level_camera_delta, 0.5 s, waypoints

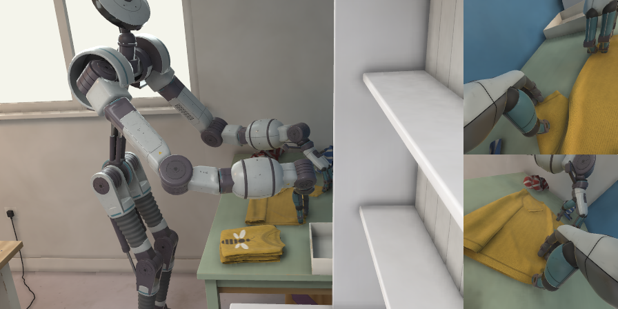R 210 884 1643, 0 100 -1, 20 0 98, 47, tips 22 24 153, 30 91 155, 6 92 154. L 321 884 1898, 0 100 0, -74 0 67, 47, tips 21 -24 153, 30 -91 155, 6 -92 154. Base. Camera 1685, -2 35 94, 100 7 0

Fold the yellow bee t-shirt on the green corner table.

R500504500500500500492t500505500i500496500m500495500 L499504501500500501493t500496500i500503499m500504500 B500500500
